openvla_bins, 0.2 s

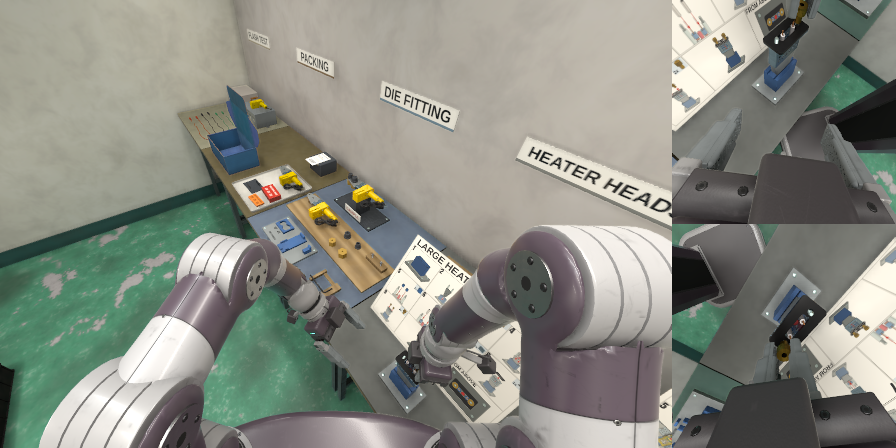R 191 328 613, -1 72 70, 15 -69 71, 16. L 36 292 677, 63 73 28, -43 62 -66, 94. Base. Camera 828, 0 -73 -69

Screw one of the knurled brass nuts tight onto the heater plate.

128 128 128 126 190 187 0 128 128 128 128 128 128 255 128 128 128
